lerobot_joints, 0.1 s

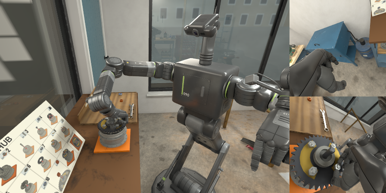R joints 101 32 -110 83 122 -107 -144, 416 -209 121, 0 1 -100, -98 -21 0, 8, tips 17 30 106, 18 63 108, 6 44 74, -10 40 66, -22 39 60. L joints 74 85 -37 126 86 -91 39, 360 360 301, 0 -1 -100, -100 1 0, 33, tips 15 -14 124, 15 -80 125, 6 -43 74, -10 -40 66, -21 -39 60. Torso joints 319. Base. Camera 774 378 617, -62 -66 -43, -73 68 0
{"right_j1.pos": 101.5, "right_j2.pos": 32.0, "right_j3.pos": -110.2, "right_j4.pos": 82.7, "right_j5.pos": 122.3, "right_j6.pos": -106.6, "right_j7.pos": -143.6, "right_grip.pos": 8, "right_thumb_x.pos": 17.4, "right_thumb_y.pos": 30.1, "right_thumb_z.pos": 106.5, "right_index_x.pos": 17.8, "right_index_y.pos": 62.5, "right_index_z.pos": 108.3, "right_middle_x.pos": 5.7, "right_middle_y.pos": 43.6, "right_middle_z.pos": 74.3, "right_ring_x.pos": -10.1, "right_ring_y.pos": 40.2, "right_ring_z.pos": 66.1, "right_little_x.pos": -21.5, "right_little_y.pos": 39.2, "right_little_z.pos": 59.5, "left_j1.pos": 74.1, "left_j2.pos": 85.2, "left_j3.pos": -37.2, "left_j4.pos": 125.8, "left_j5.pos": 86.4, "left_j6.pos": -90.7, "left_j7.pos": 38.5, "left_grip.pos": 34, "left_thumb_x.pos": 14.9, "left_thumb_y.pos": -13.6, "left_thumb_z.pos": 124.2, "left_index_x.pos": 15.0, "left_index_y.pos": -80.1, "left_index_z.pos": 125.0, "left_middle_x.pos": 6.4, "left_middle_y.pos": -43.1, "left_middle_z.pos": 74.3, "left_ring_x.pos": -10.2, "left_ring_y.pos": -39.9, "left_ring_z.pos": 65.5, "left_little_x.pos": -21.3, "left_little_y.pos": -38.6, "left_little_z.pos": 60.0, "t1.pos": 319.0, "forward.pos": 0.0, "left.pos": 0.0, "turn_left.pos": 0.0}

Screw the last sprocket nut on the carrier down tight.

{"right_j1.pos": 101.4, "right_j2.pos": 32.0, "right_j3.pos": -110.2, "right_j4.pos": 82.7, "right_j5.pos": 122.3, "right_j6.pos": -106.5, "right_j7.pos": -143.6, "right_grip.pos": 4, "right_thumb_x.pos": 17.6, "right_thumb_y.pos": 31.3, "right_thumb_z.pos": 106.7, "right_index_x.pos": 18.0, "right_index_y.pos": 58.6, "right_index_z.pos": 108.1, "right_middle_x.pos": 5.7, "right_middle_y.pos": 43.8, "right_middle_z.pos": 74.5, "right_ring_x.pos": -10.2, "right_ring_y.pos": 40.2, "right_ring_z.pos": 66.2, "right_little_x.pos": -21.4, "right_little_y.pos": 39.5, "right_little_z.pos": 59.6, "left_j1.pos": 74.1, "left_j2.pos": 85.2, "left_j3.pos": -37.2, "left_j4.pos": 125.8, "left_j5.pos": 86.4, "left_j6.pos": -90.7, "left_j7.pos": 38.5, "left_grip.pos": 34, "left_thumb_x.pos": 14.3, "left_thumb_y.pos": -13.4, "left_thumb_z.pos": 124.4, "left_index_x.pos": 14.9, "left_index_y.pos": -80.0, "left_index_z.pos": 125.0, "left_middle_x.pos": 6.5, "left_middle_y.pos": -42.8, "left_middle_z.pos": 73.9, "left_ring_x.pos": -10.3, "left_ring_y.pos": -40.1, "left_ring_z.pos": 65.6, "left_little_x.pos": -20.9, "left_little_y.pos": -38.6, "left_little_z.pos": 59.8, "t1.pos": 319.0, "forward.pos": 0.1, "left.pos": -0.1, "turn_left.pos": 0.0}
